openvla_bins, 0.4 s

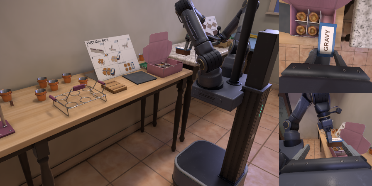R 512 -400 1663, -83 28 -48, -55 -47 69, 110. L 370 -339 1620, -20 79 58, 71 -29 64, 57. Base. Camera 598, 3 -90 -44

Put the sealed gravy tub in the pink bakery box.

128 128 128 128 128 128 255 96 137 161 128 128 128 118 128 128 128
